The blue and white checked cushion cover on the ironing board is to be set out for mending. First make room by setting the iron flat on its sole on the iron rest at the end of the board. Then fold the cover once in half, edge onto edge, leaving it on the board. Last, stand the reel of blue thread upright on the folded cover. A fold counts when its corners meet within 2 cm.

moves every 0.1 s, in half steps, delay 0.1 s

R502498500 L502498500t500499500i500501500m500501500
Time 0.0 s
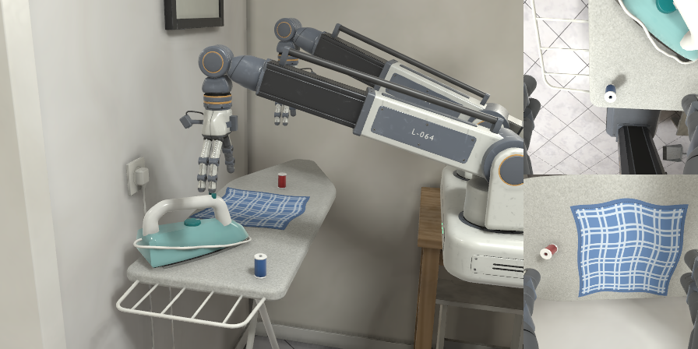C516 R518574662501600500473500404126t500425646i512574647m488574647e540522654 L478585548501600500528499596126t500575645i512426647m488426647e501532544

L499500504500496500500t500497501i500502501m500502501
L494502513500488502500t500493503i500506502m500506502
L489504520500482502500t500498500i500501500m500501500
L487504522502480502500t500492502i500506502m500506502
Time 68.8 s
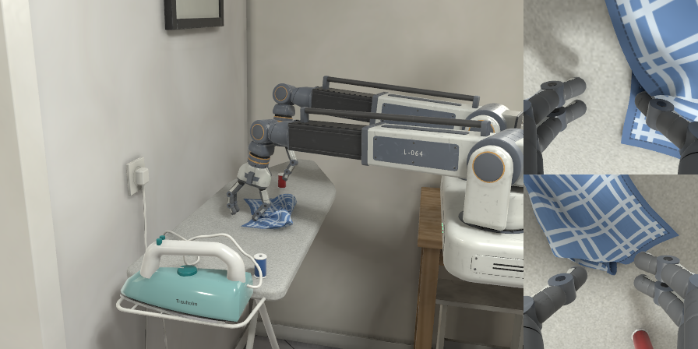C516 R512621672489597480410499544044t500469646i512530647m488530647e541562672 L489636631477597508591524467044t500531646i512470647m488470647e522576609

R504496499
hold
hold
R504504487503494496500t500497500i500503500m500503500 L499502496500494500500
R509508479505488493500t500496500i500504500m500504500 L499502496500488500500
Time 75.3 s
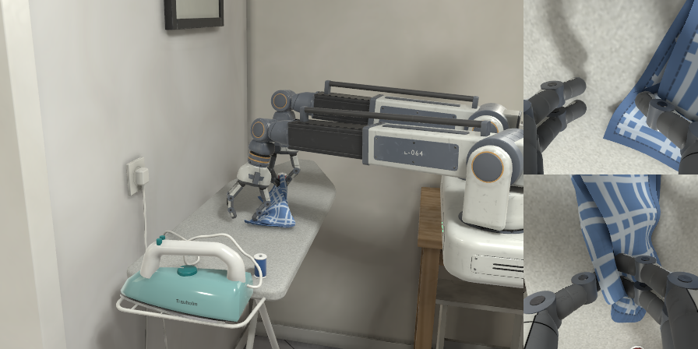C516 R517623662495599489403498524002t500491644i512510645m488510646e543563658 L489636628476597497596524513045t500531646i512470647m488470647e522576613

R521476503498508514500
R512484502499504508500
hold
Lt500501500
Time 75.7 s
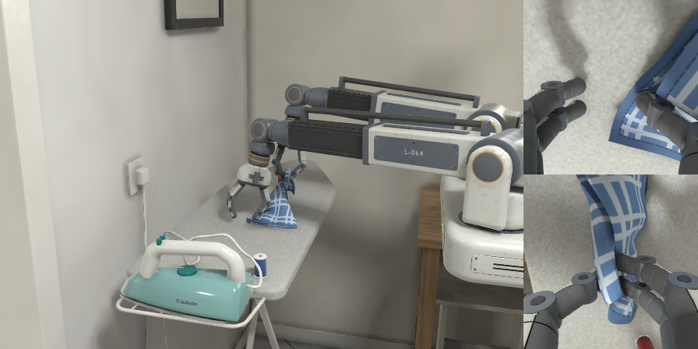C516 R519620662487598488404491528002t500491644i512510646m488509646e549561658 L489636628476597497596524513045t500532646i512470647m488470647e522576613

hold
hold
R502496500500500500500
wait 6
Lt500500501
hold
hold
R492496501501494510500
R482494504503490520500
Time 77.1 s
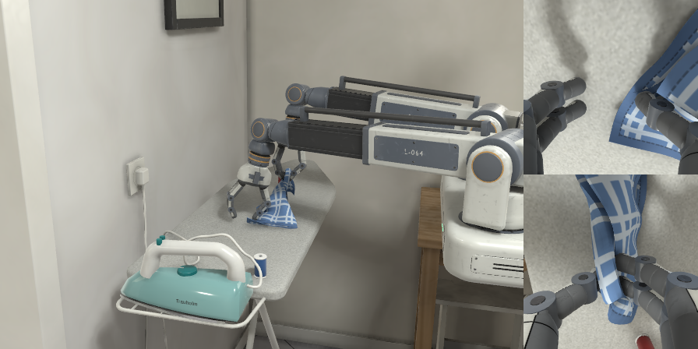C516 R519620662486598488404490527002t500491644i512510646m488509646e550561658 L489636628476597497596524513045t500531646i512470647m488470647e522576613

R475490507506486527500
R469490508506482533500
R467492508505480534500i500490496 Lt500501500
R467494508505480534500
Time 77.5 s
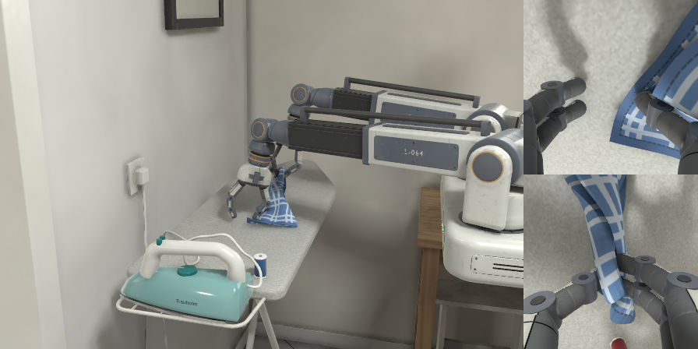C516 R512618664467594488406470516001t500491644i512510646m488509646e555563659 L489636628476597497596524513044t500531646i512470647m488470647e522576613

R465496509503480534500
R465500511500478532500
R465502513500476530500 Lt500501500
R465502513500476530500
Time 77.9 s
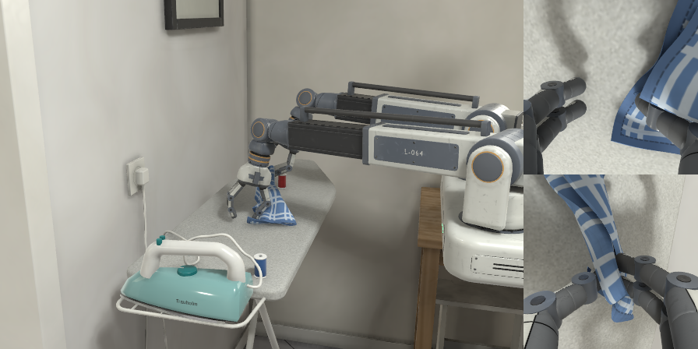C516 R504618666449584482414448502001t500491644i512510646m488509646e557568664 L489636628476597497596524513044t500531646i512470647m488470647e522576613

R471504510499480526500
R477502507499484520500 Lt500501500
R488500504500492512500
hold
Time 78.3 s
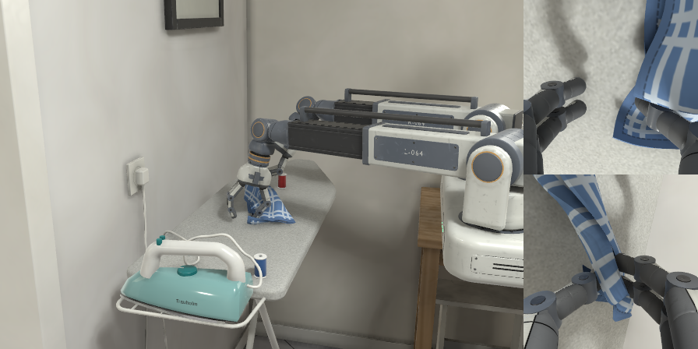C516 R498619668438574474425435491001t500491644i512510646m488509646e556573670 L489637628476597497596524513044t500531645i512470647m488470647e522576613

hold
R502496500
hold
Lt500502501
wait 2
R514504500500508498500
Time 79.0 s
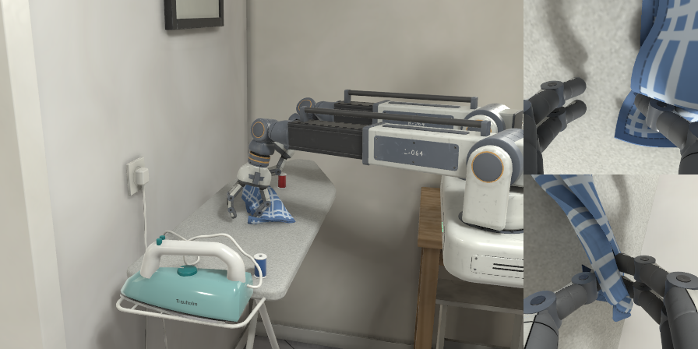C516 R498619668438574474425434491001t500491644i512510646m488509646e557573670 L489636628476597497596524513044t500531645i512470647m488470647e522576613

R528512500499516496500
R538516501499522494500
R540518501499524492500
R540518499499524490500 Lt500503500
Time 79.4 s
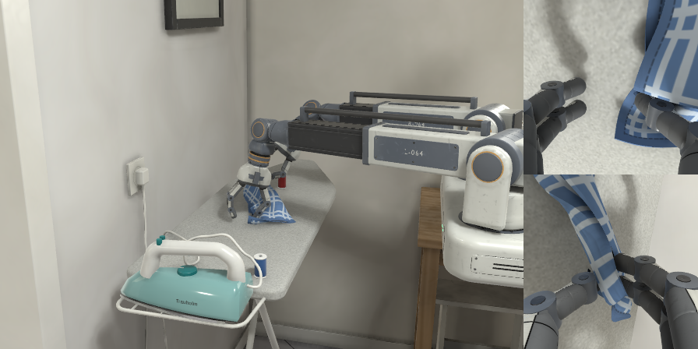C516 R502622668437575480423436499001t500491644i512510646m488509646e561574667 L489636628476597497596524513044t500531646i512470647m488470647e522576613

R540518497497524490500
R540518495497524490500
R539520491494522489500
R539518487494522489500
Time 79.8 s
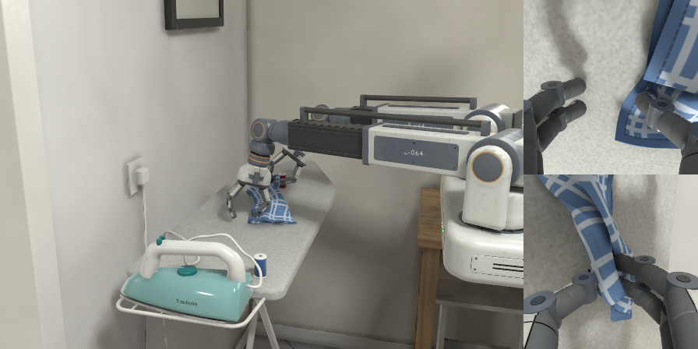C516 R512627668441580490420442516001t500491644i512510646m488509646e569576660 L489637628476597497596524513044t500531645i512470647m488470647e522576613

R539518487492522489500
R534516485492518489500 Lt500502501
R530514484494514489500
R528512482495512491500
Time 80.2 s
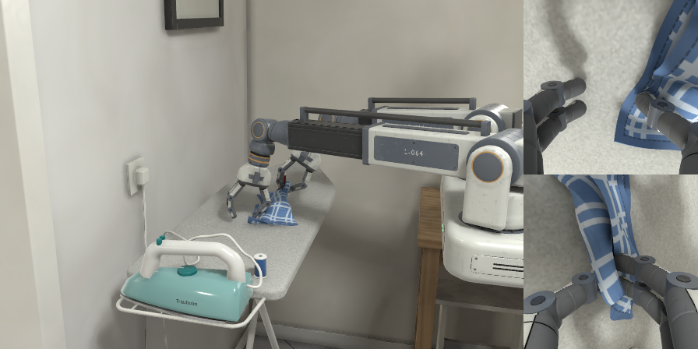C516 R518631666445583493419449529001t500491644i512510646m488509646e573577656 L489637628476597497596524513044t500531645i512470647m488470647e522576613

R528510482493510491500
R526510482495510491500
R522508483495508491500
R515504488497506494500
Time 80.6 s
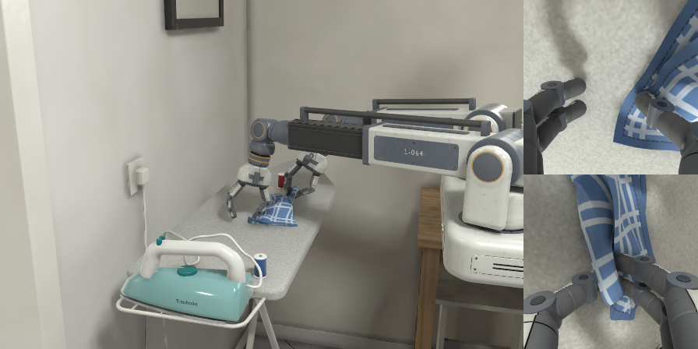C516 R524634663451587494418456538001t500491644i512510646m488509646e575578653 L489636628476597497596524513044t500531645i512470647m488470647e522576613

hold
hold
hold
hold
hold
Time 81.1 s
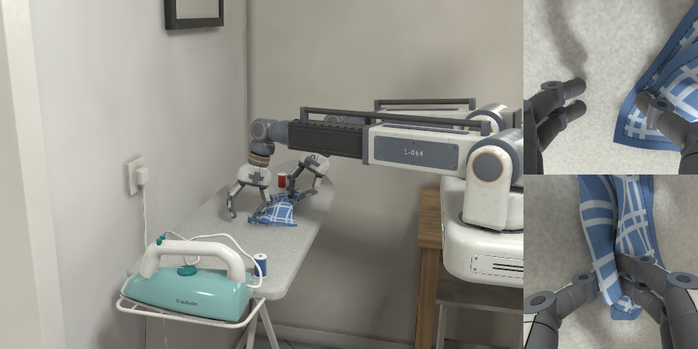C516 R526635661453588494418459541002t500491644i512510646m488509646e576578652 L489636628476597497596524513044t500531645i512470647m488470647e522576613

L502484498
L502464498
L502448498t500501500
L501444496t500499500
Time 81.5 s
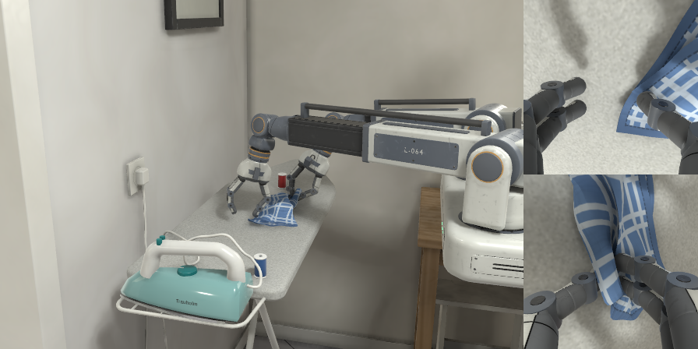C516 R526635661453588494418459541002t500491644i512510646m488509646e576578652 L489631628476597497596524513046t500533646i512470647m488470647e522571613

L506446485500504500500
L512452472500512498500
L520462457498524498500
L525472444498534498500
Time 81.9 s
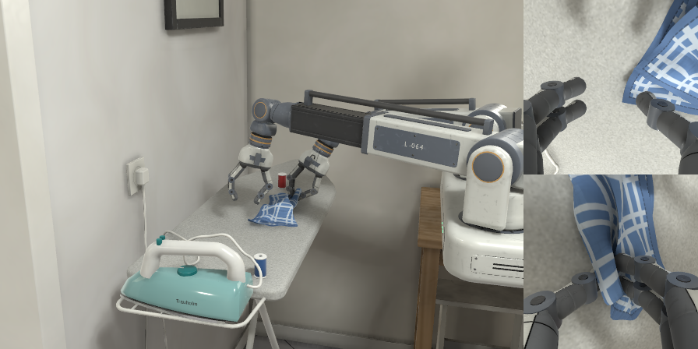C516 R526635661453588494418459540002t500491644i512510646m488509646e576578652 L491622624477597498597524507045t500532646i512470647m488470647e523564609

L528478438499540496500
L528480436499538496500
L523484446500532498500
L517488461500522498500
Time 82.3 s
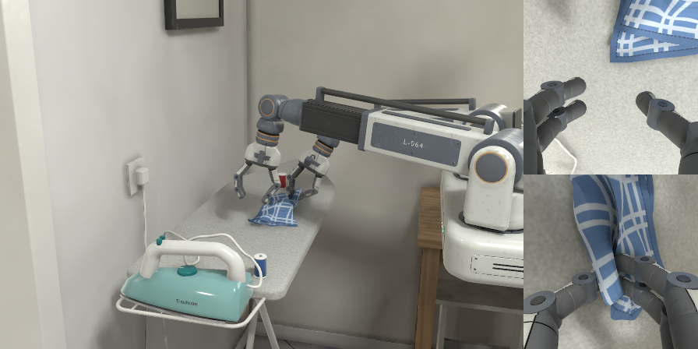C516 R526635661453588494418459540002t500491644i512510646m488509646e576578652 L496617612479598504596522481045t500532646i512470647m488470647e528560595

L510492481500512498500
hold
L502498498
hold
hold
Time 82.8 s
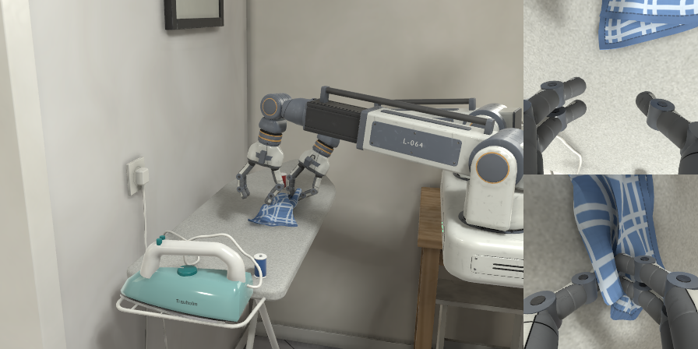C516 R526635661453588494418459540002t500491644i512510646m488509646e576578652 L498617608480598506594521473045t500532646i512470647m488470647e530559590

hold
Rt500510496i500492497m500492497 L502498502500506500500i500499500m500499500
Rt500503499i500497499m500497499 L503498504500514502500t500502500i500498500m500498500
Rt500489501i500510501m500510501 L505498505502520502500
Rt500493501i500505501m500506501 L505498505502522502500t500503500i500497500m500497500
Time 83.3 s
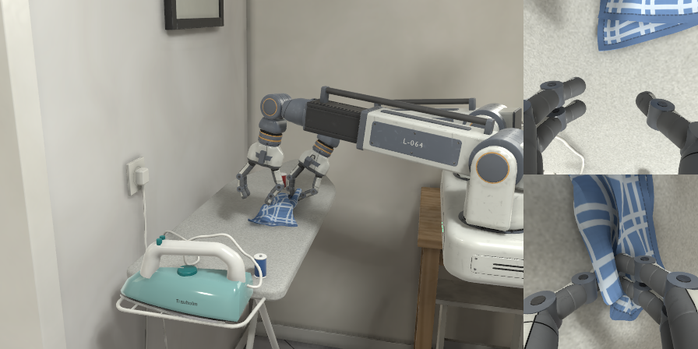C516 R526635661453588494418459540003t500490644i512510646m488510646e576578652 L498617609480598507592522467047t500533646i512469647m488469647e530559589

Rt500484501i500514501m500515501 L503498506502524502500m500498500
R502494500t500494500i500504500m500505500 L503498506502526502500t500502500i500497500m500497500
R500478500501498492500t500490500i500511500m500510500 L505498507502526502500m500498500
R498460502504496483500t500497500i500504500m500503500 L505498507502524502500t500502500i500498500m500498500
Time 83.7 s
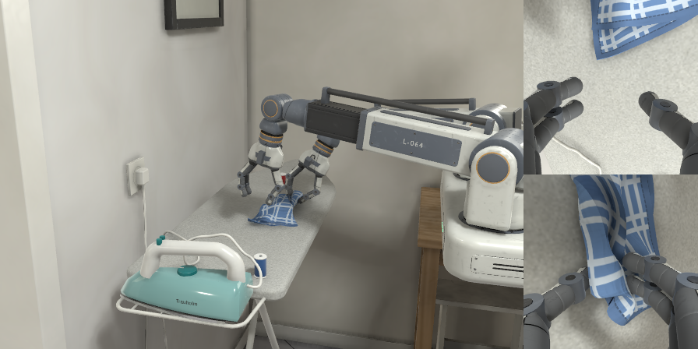C516 R526634661453588494418459540026t500477645i512520647m488521647e575576652 L498617611480597513584523451052t500535646i512466647m488466646e531559588

R494446503507496477500t500490500i500511500m500510500 L505498505502524502500i500498500m500498500
R495442505507494475500t500497500i500504500m500504500 L503498506502526502500t500503500i500497500m500497500
R493448507507488477500t500492500i500508500m500508500 L503496506502526502500i500498500m500498500
R491460511506482481500t500497500i500503500m500503500 L503496508502524500500t500503500i500497500m500497500
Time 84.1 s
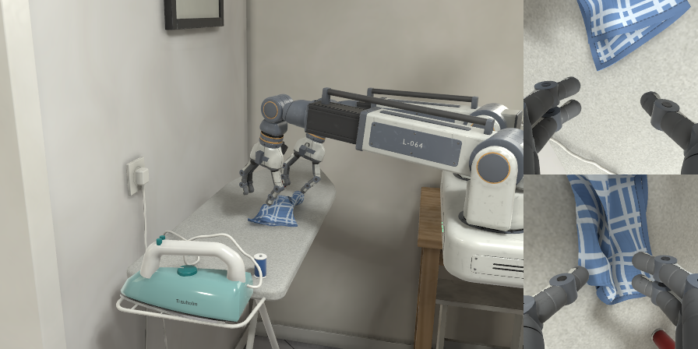C516 R525623663469595497411472535041t500470645i512529647m488529647e565565653 L499617612482597518573525437056t500537646i512464647m488464646e530560587

R491474511505472491500t500494500i500506500m500506500 L505498507502524500500i500498500m500498500
R493486511502464500500t500497500 L505498505502526502500t500502500i500497500m500497500
R495492509503462504500t500496500i500505500m500505500 L505498505502526502500i500498500m500498500
R495492509503462506500t500497500 L503498508502524502500t500502500i500498500m500498500
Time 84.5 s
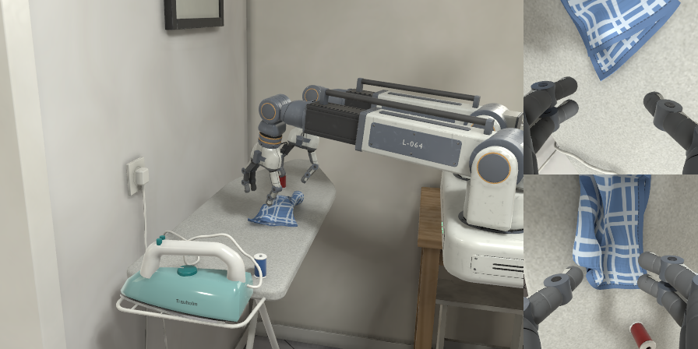C516 R524619665475597494404476518051t500465645i512534647m488533647e561562656 L500617614485596522562526426060t500539646i512462647m488462646e529560586

R495492509501460506500t500496500i500504500m500504500 L503498508502524502500
R495494511501460504500t500496500i500504500m500504500 L505496507502526502500t500503500i500497500m500497500
R493494511503462504500 L505498507502526502500i500498500m500498500
R493496511503462504500t500496500i500503500m500503500 L503498506502524502500t500503500i500497500m500497500
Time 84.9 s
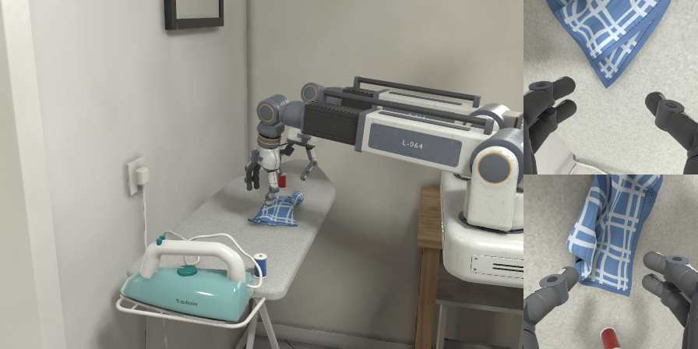C516 R522618667474596487405472486060t500461645i512538647m488538647e559561662 L500617616489596526545528416065t500542646i512459647m488459646e528560586

R493496511501462504500 L503498506502524502500
R493496511501462504500t500497500i500503500m500503500 L503496508502526502500t500502500i500497500m500497500
R493494511501460506500t500498500 L505498507502526502500i500498500m500498500
R494494513503460506500t500497500i500504500m500504500 L505498505502524502500t500503500i500497500m500497500
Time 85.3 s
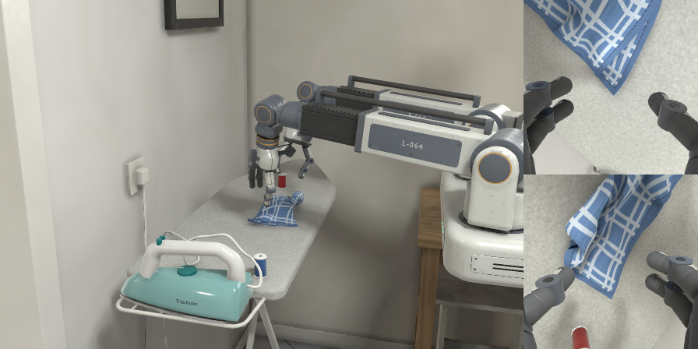C516 R520618669476595480414470460066t500457645i512541647m488541647e556561668 L501617618492595529529530409070t500544646i512457647m488457646e526560586

R494494513503462504500 L503498506502524502500i500498500m500498500
R491494511503462504500t500497500i500504500m500504500 L503496506502524500500t500503500i500498500m500498500
R491496511501462504500i500502500 L503496506502526500500
R491496511501462506500t500497500i500503500m500503500 L503498508502526502500t500502500i500498500m500498500
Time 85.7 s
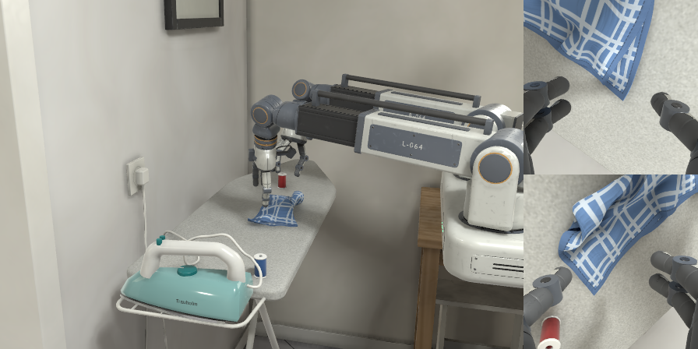C516 R518617672479595475430468437073t500455645i512545647m488545647e552561674 L501617619497595532512532406075t500547646i512455647m488455646e524560586

R493494511501460506500 L505498507502524502500i500498500m500498500
R493494509503462504500t500497500i500503500m500502500 L505498507502522502500t500502500i500498500m500498500
R493496509503468504500 L503496506502518502500
R495496507503474504500 L503498504502514502500
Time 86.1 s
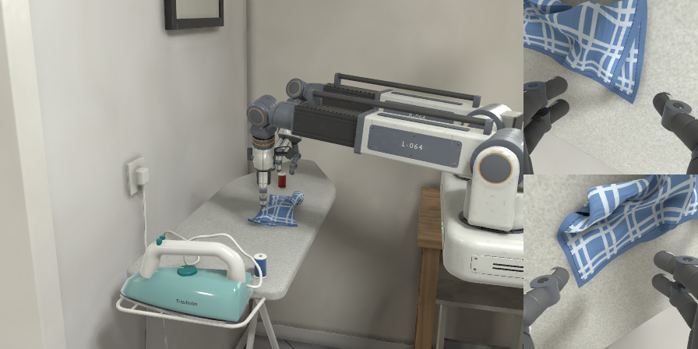C516 R516617674483594471451466420078t500452645i512547647m488547647e547560679 L502617621502594533495533406079t500549646i512453647m488453646e522561587

R499496504500486502500 Li500499500m500499500
hold
R502496498500500500500 L502496498
hold
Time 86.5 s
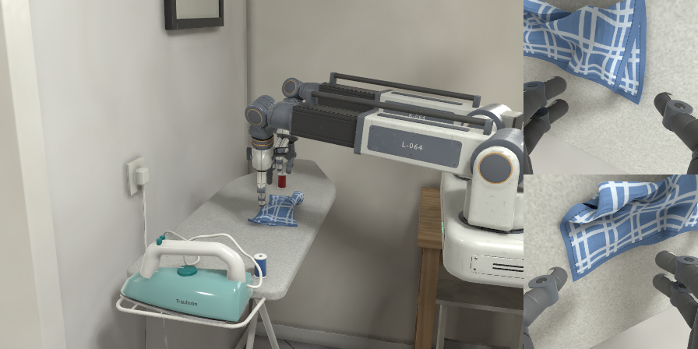C516 R516617675485594469459466416080t500451645i512548647m488547647e546560680 L502617622503594534490534406080t500549646i512452647m488452646e521561587

hold
hold
R499502492500502500500t500503500i500499500m500499500 L499502504500490498500t500497500i500502500m500502500
R498508484t500507500i500496500m500496500 L495504509498478498500t500494500i500505500m500505500
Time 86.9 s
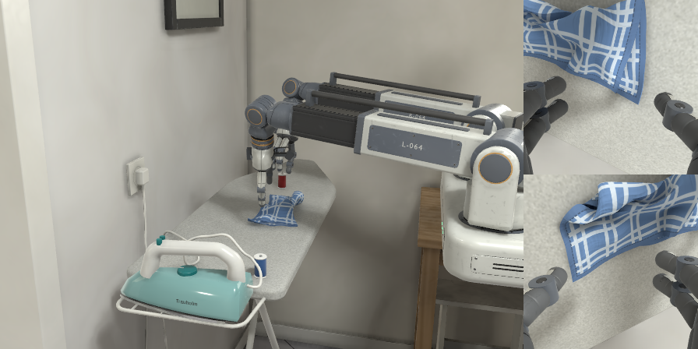C516 R516617675485594469459466416079t500451645i512548647m488547647e546560679 L502617622503594534493534406079t500549646i512452647m488452646e521561587

R495510480498504500500t500502500i500499500m500499500 L493508511498468498500t500498500i500502500m500502500
R495510478498506500500t500505500i500496500m500496500 L491508511498464498500t500494499i500505500m500505500
R495510478t500501500 L492510513498462500500t500502500i500501500m500501500
R495510478500504502500t500503500 L492510515498462500500t500497500i500505500m500505500
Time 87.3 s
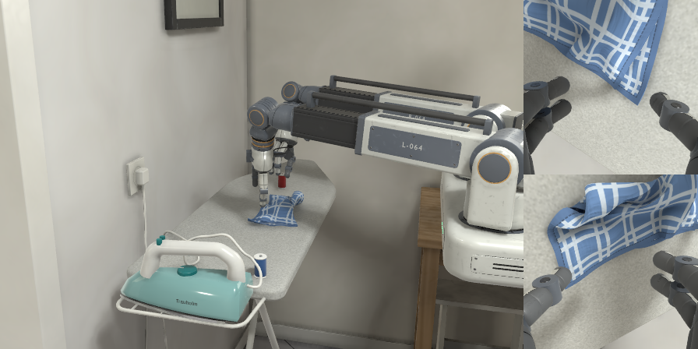C516 R514620671484594469456465417071t500457645i512544647m488544647e546563676 L500619625495595532517532407070t500544645i512457647m488457646e523563591

R495510478500506502500t500508499i500494499m500494499 L492508515498462498500i500503500m500503500
R497510478498506500500t500503500i500495500m500496500 L492508513498462498500t500495500m500503500
R495510478498504500500t500504500m500496500 L492508513498462498500t500498500i500503500m500503500
R495510478500504502500t500501500i500497500m500497500 L492508513498462498500t500497500i500503500m500503500
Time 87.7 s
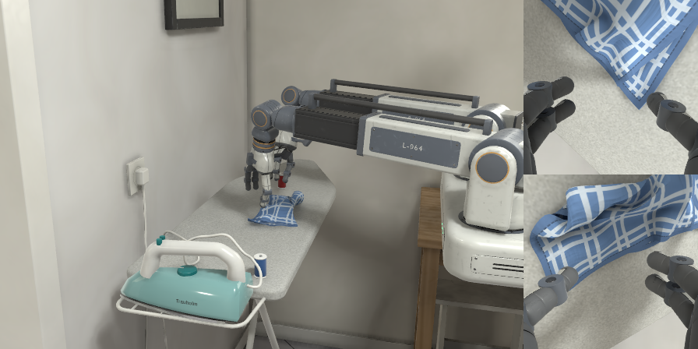C516 R513622666482593469453464419061t500461645i512539647m488539647e546565672 L497622628488596527543530415064t500541646i512460647m488460646e524564596

R495510478500504502500t500503500m500498500 L490508515498462500500t500492499i500507500m500507500
R495510478498504500500t500507500i500495500m500495500 L492510515498462500500t500495500i500504500m500504500
R495510478498506500500t500501500i500499500m500499500 L492510515498462498500i500503500m500503500
R495510478t500505500i500495500m500495500 L490510513498462498500t500493499i500507499m500507499
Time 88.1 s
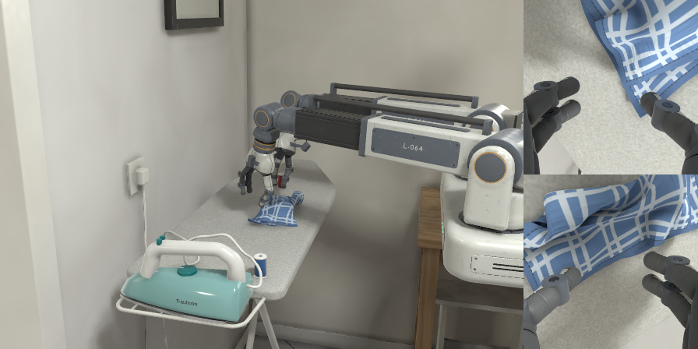C516 R512625663481593469451463421054t500465645i512536646m488536647e546567669 L495624631483596522563528427054t500536645i512464647m488465647e525566600

R495512480500504502500t500500501i500497500m500498500 L490508513498462498500t500498500i500502500m500501500
R496514484498504502500t500504500m500497500 L492508513498462498500t500494499i500505500m500504500
R498514486498504500500t500499500m500499500 L494510513498462498500t500499500i500501500m500501500
R499516490 L493512511498464500500t500495500i500504500m500504500
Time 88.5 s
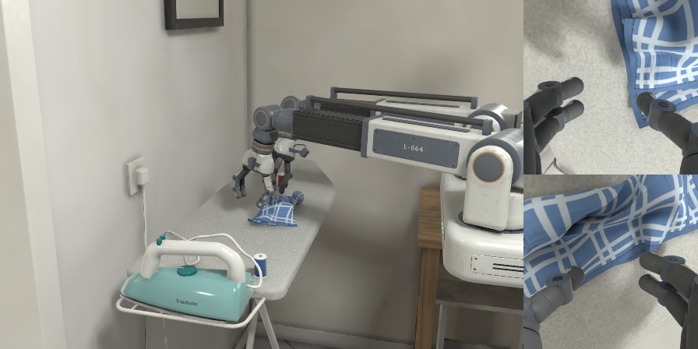C516 R511628659479593469449462423049t500467646i512534647m488534647e546570666 L493627634479597515581525447046t500531645i512469646m488468646e524567607

R501518494 L495514509498474500500t500501500i500501500m500501500
R501518496 L497520506498486500500
R502518498 L498524502i500499500
R502520498 L500526500
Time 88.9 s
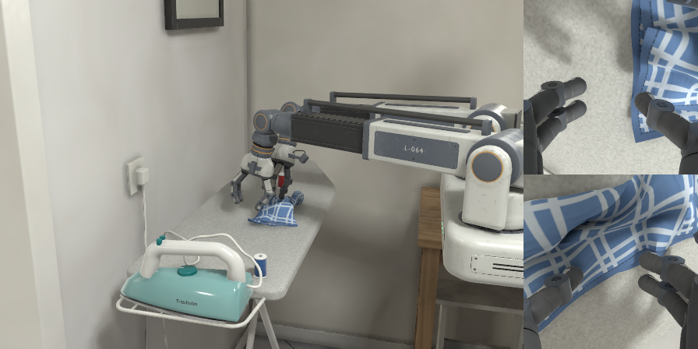C516 R510633658479593469448462423050t500466645i512533647m488533647e545574665 L491632636478597509589524461044t500531645i512470646m488470646e523572612

R502518500 L500526500
R502514500 L502524498
L502514498
R500504498 Lt500500501
